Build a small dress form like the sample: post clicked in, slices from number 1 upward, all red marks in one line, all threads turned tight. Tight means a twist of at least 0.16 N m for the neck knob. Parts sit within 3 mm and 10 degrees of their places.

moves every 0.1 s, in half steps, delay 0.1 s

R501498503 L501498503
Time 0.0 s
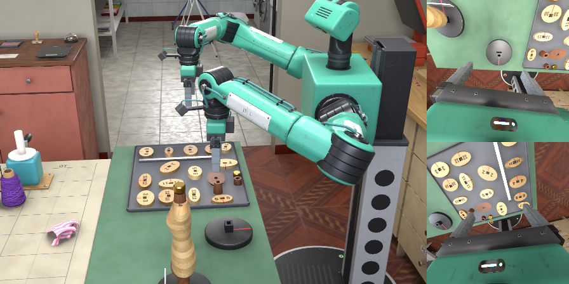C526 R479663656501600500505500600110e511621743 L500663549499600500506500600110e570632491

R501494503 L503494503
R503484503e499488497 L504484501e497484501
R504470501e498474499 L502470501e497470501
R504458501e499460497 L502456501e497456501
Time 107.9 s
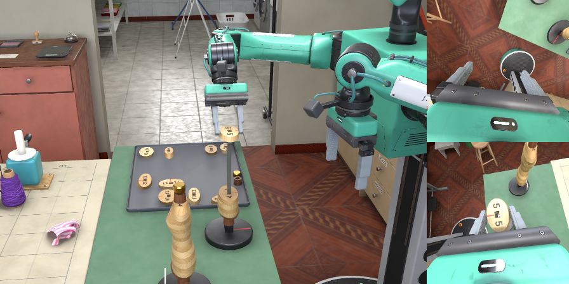C526 R509645549507577436401500489051e510619676 L563628468500600500475500597110e647596434

hold
hold
R501498506
hold
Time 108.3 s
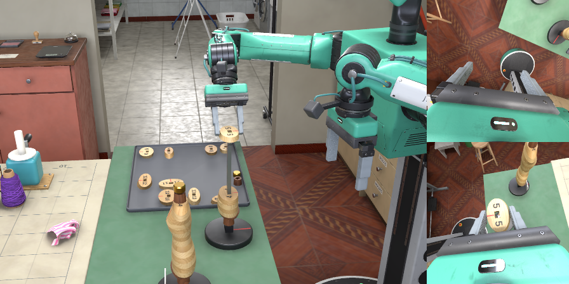C526 R509646549507577436401500489051e510619676 L563628468500600500475500597110e647597434

hold
hold
R502516504
R502532506
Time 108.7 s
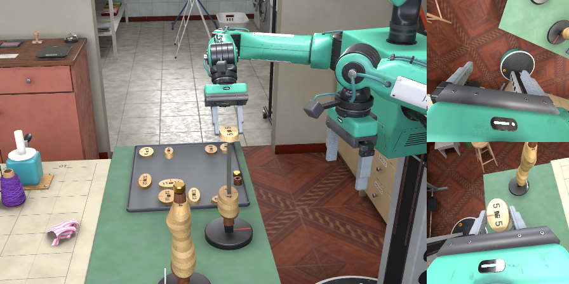C526 R508646549507577436401500489051e510619676 L563628468500600500475500597110e647597434

R502534506
R500520504
R502516504
R502514504
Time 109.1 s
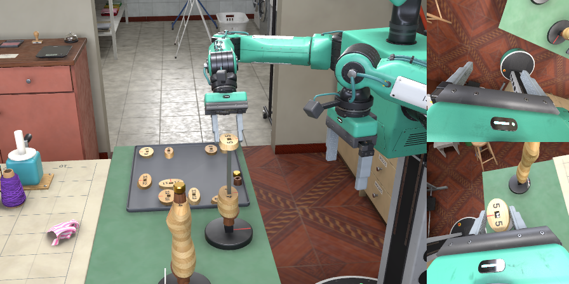C526 R508652550507577436401500489051e511623677 L563628468500600500475500597110e647597434

hold
hold
hold
hold
R500524502
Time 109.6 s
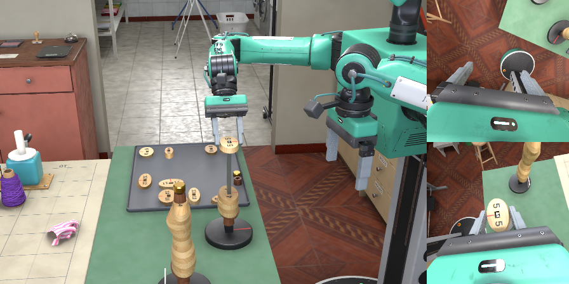C526 R509654550507577436401500489051e511624677 L563628468500600500475500597110e647597434

R500552502
R502580502e502536500
R502592504
R502598502
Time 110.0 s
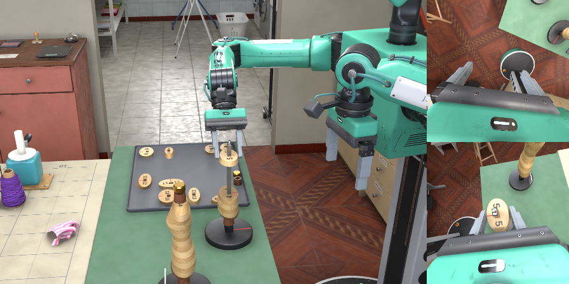C526 R508666550507577436401500489051e511628678 L563628468500600500475500597110e646597434

R502596502
R502580502
R502558504
R502540504e504516498
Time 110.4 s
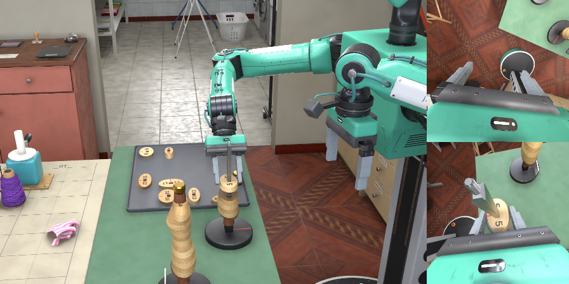C526 R509684550507577436401500489051e512639678 L563628468500600500475500597110e646597434

R502530502
R500514502
hold
hold
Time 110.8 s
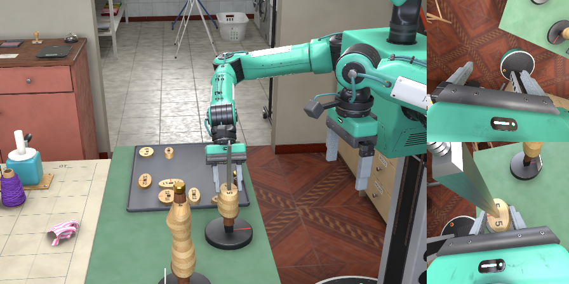C526 R509690550507577436401500489051e513642678 L563628468500600500475500597110e647597434

hold
R502498502500500500511
hold
hold
hold
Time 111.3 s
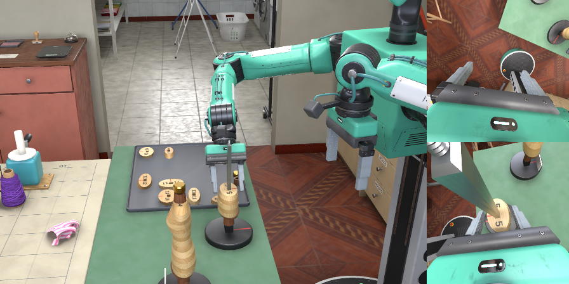C526 R509690550507577436401500489062e513642678 L563628468500600500475500597110e647597434

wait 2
R499484530
R497474558500502502489
R499476578498518500500
R505488582498534500500
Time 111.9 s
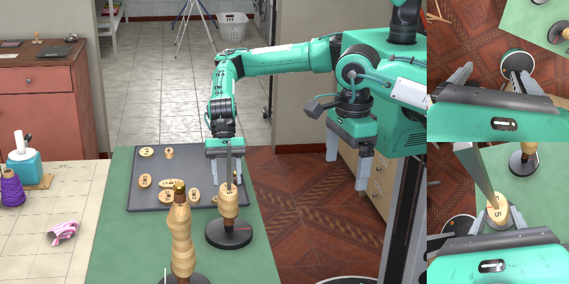C526 R508687557505577436400499491051e514640683 L563628468500600500475500597110e647597434

R508506570500546500500
R512520551502550500500
R513528541500552498500
R513526541500552500500
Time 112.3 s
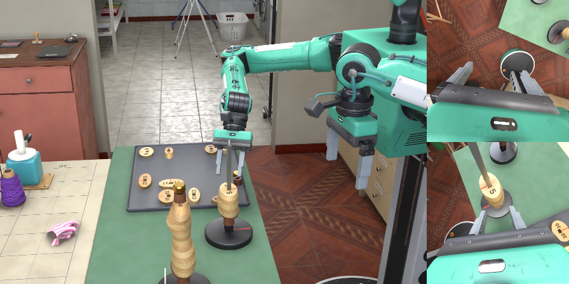C526 R510689570485577438403499523051e520641697 L563628468500600500475500597110e647597434

R514526545500552500500e519538516
R514524545500552500500e517538509
R514526547498554500500e516540503
R516526547498554500500
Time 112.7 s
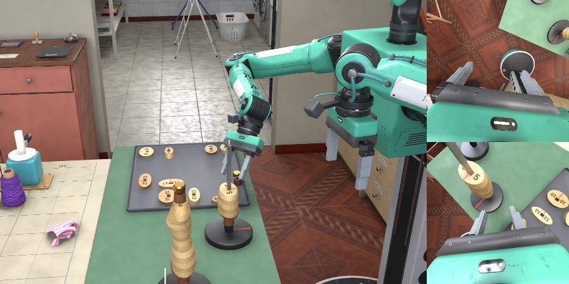C526 R512694579463577448418500558051e524649700 L563628468500600500475500597110e647596434

R516526547500554500500
R516526547500552500500
R516528547500552500500
R516532547500552500500
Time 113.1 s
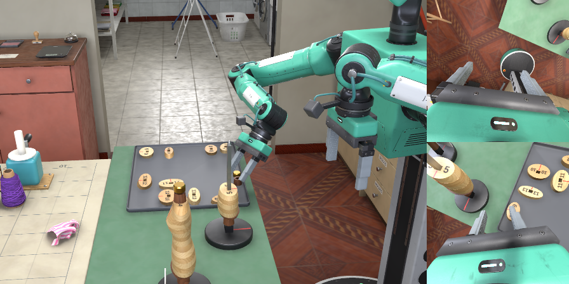C526 R515700589446577465446500584051e528658700 L563628468500600500475500597110e646597434

R510544547502552500500e512546479
R506556544502548500500e514544481
R496558528500534500500e515536489
R491552513500518500500e511524493
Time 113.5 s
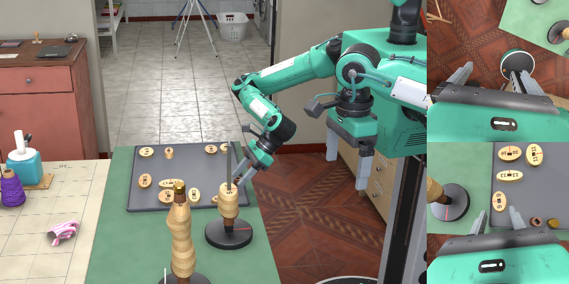C526 R517710598437577486479500598051e531668696 L563628468500600500475500597110e646597434

R493532507
hold
hold
hold
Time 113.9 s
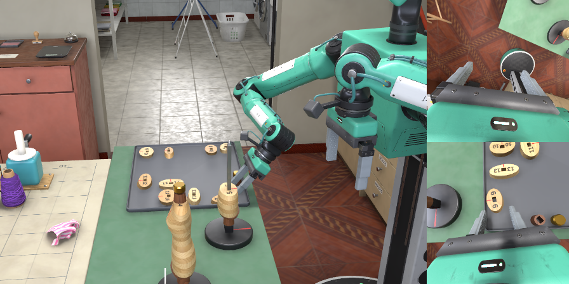C526 R515716598437577489483500599051e533671696 L563628468500600500475500597110e646596434

hold
R498520504
R495540508
R491544507
R486532501
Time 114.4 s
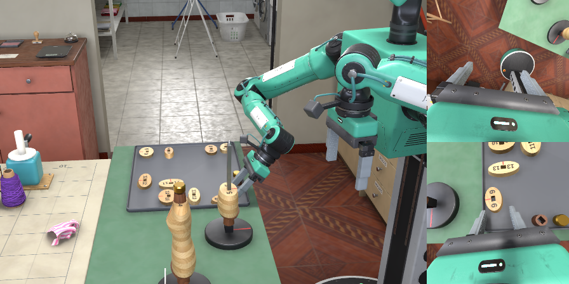C526 R515720599437577489483500599051e534672697 L563628468500600500475500597110e646596434

R476518498
R467504495
R461500495e488486495
R461500495e485486493
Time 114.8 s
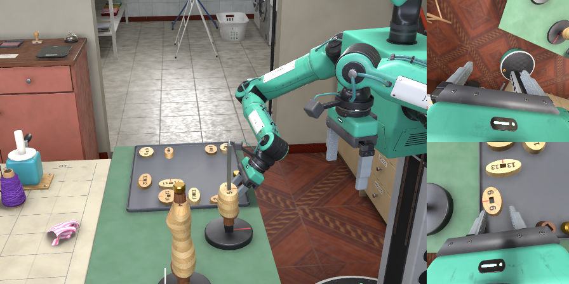C526 R510724599437577489483500599051e535673697 L563628468500600500475500597110e646596434

R462500497
R466500497
R480498498
hold
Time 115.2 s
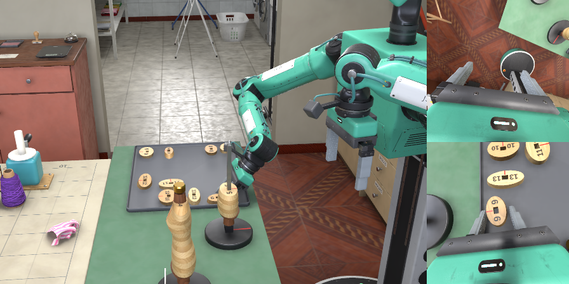C526 R502725597437577489483500599051e532671695 L563628468500600500475500597110e646597434

hold
hold
R500498502
R500498502500500500477
hold
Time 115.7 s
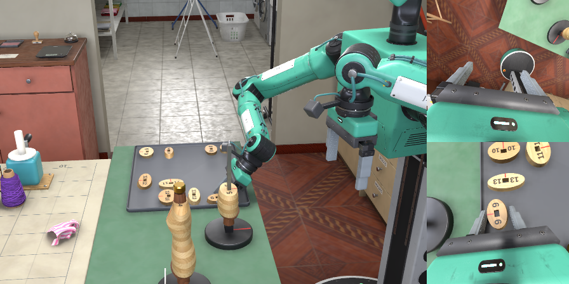C526 R501725597437577489483500599051e532671695 L563628468500600500475500597110e646597434

hold
hold
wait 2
R502470502
R502438502500498500500
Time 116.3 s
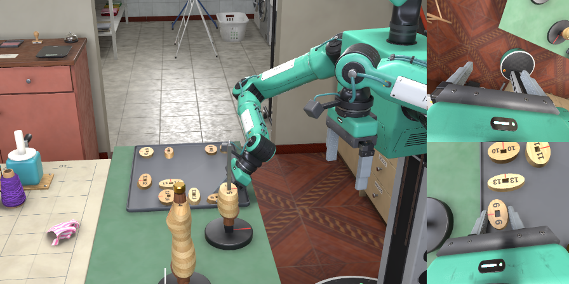C526 R501724597437577490483500599046e532671695 L563628468500600500475500597110e646597434

R502406500500490502500e481456510
R502392496500482500500e477442516
R501382494500472500500e480434524
R503382492500464500500e485430531
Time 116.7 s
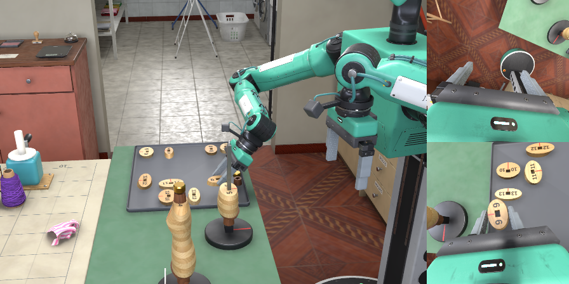C526 R501705596438577484474500597046e529663697 L563628468500600500475500597110e647596434

R505380490500458500500e489426535
R505380488500454500500e493422535
R505380488500452500500e497424534
R507380487498454500500e501428532
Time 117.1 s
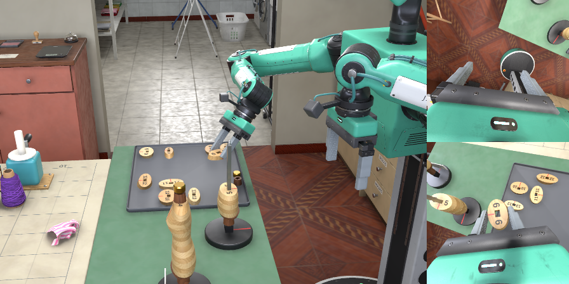C526 R502680594446577466446499584046e526647704 L563628468500600500475500597110e647596434

R507380485498452500500e500430522
R509382483500452500500
R508386479500450500500
R510392471500450500500
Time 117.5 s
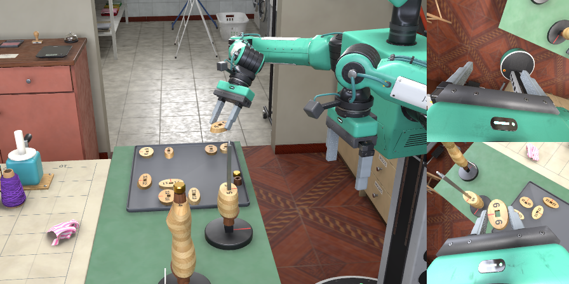C526 R503656590461577449421499561046e526633709 L563628468500600500475500597110e646597434

R512414451500450500500
R514440429500450500500
R514476406500452500500
R515504392500454500500e454510408
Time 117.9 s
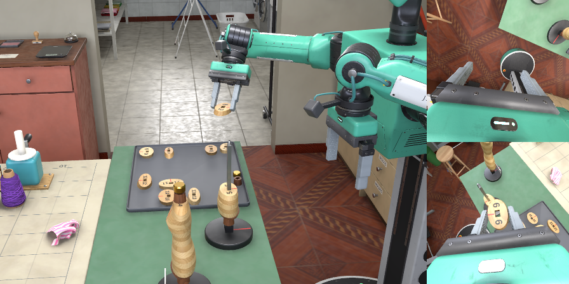C526 R505640578481577439404499529046e521626703 L563628468500600500475500597110e646597434

R517522388498454500500e457516397
R516522398498458502500
R513522421500466502500
R511510443500476502500
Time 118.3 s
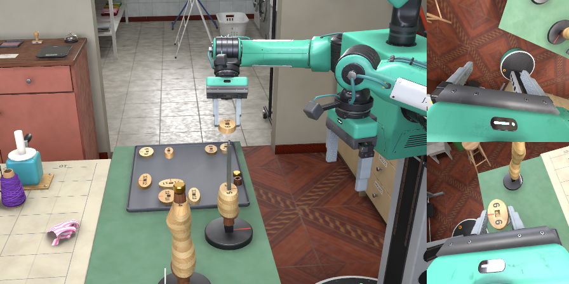C526 R508644556501577436400499497046e512629683 L563628468500600500475500597110e646597434

R508508471498488500500
R503502494498496500500
hold
hold
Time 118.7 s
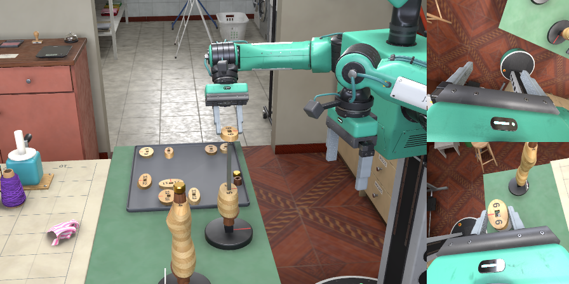C526 R509645550506577436401499489046e510630674 L563628468500600500475500597110e646597434

hold
hold
R502516502
R502532504
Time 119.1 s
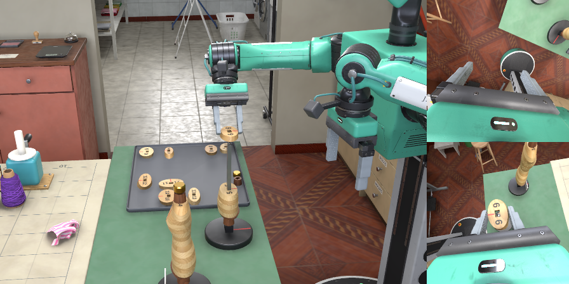C526 R509646550506577436401499489046e510630674 L563628468500600500475500597110e646597434

R502534504
R500522504
R500516502
R502514502
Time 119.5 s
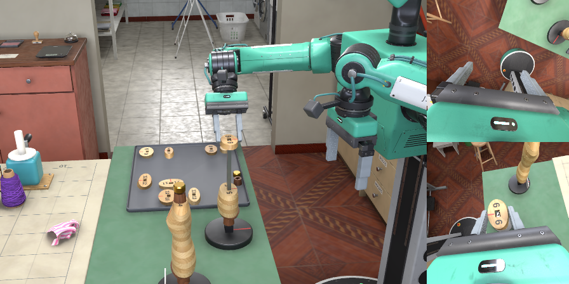C526 R509652550506577436401499489046e511634675 L563628468500600500475500597110e646597434

hold
hold
hold
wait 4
R502530504
